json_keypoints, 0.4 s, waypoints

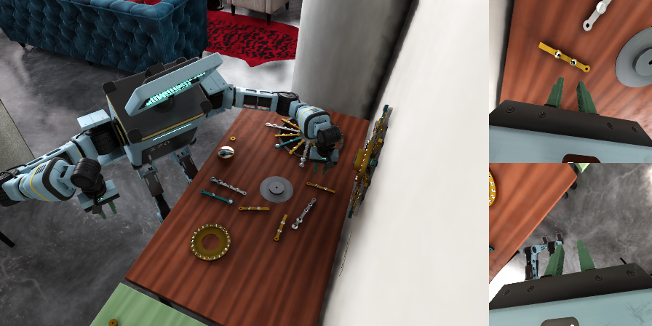R 356 -344 198, 1 0 -100, 0 -100 0, 26. L 573 472 81, 0 0 -100, -70 -72 0, 26. Base. Camera 1120 -301 1120, -55 38 -74, 57 82 0
{"right": {"points": [355.1, -343.8, 317.6, 355.8, -321.3, 197.5, 355.8, -367.3, 197.7]}, "left": {"points": [572.8, 471.7, 201.1, 557.0, 455.2, 81.0, 589.2, 488.2, 81.1]}, "base": [0.0, 0.0, 0.000]}

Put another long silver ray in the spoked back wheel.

{"right": {"points": [355.1, -344.0, 317.6, 355.8, -321.4, 197.6, 355.8, -367.3, 197.7]}, "left": {"points": [654.9, 345.0, 187.0, 633.9, 337.6, 66.9, 677.6, 352.1, 67.2]}}
